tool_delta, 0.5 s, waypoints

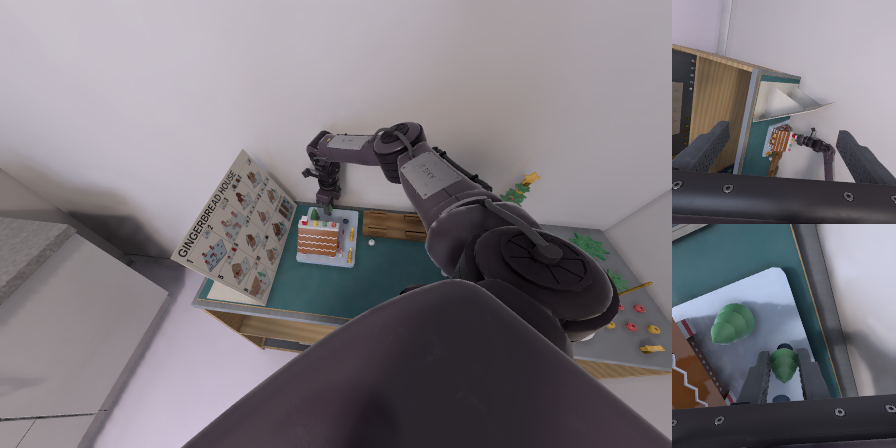R -27 656 588, 0 100 0, 38 0 93, 27. L -474 347 -180, 4 50 87, -10 -86 50, 110. Base. Head -38 52. Camera 712, 0 79 61, 100 0 0

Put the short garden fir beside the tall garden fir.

R500501512500499500473 L500500500 B500500500
